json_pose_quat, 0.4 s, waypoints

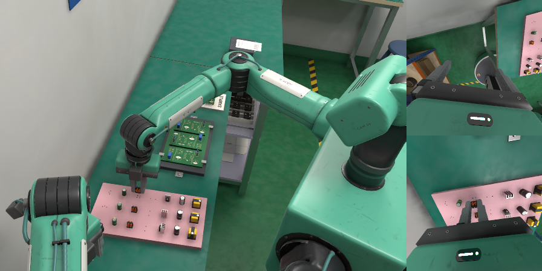R 559 22 53, 0 -1 -100, -91 -41 0, 15. L 440 376 223, 0 0 -100, 0 -100 0, 110. Camera 109 632 915, 31 -69 -65, -86 -49 11
{"right": {"position": [0.559, 0.022, 0.053], "rotation": [0.002, 0.840, -0.543, 0.003], "gripper": 0.015}, "left": {"position": [0.440, 0.376, 0.223], "rotation": [0.000, 1.000, 0.000, -0.001], "gripper": 0.110}}

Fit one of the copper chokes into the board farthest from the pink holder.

{"right": {"position": [0.570, -0.022, 0.077], "rotation": [0.001, 0.887, -0.461, 0.000], "gripper": 0.000}, "left": {"rotation": [0.000, 1.000, 0.000, 0.000]}}
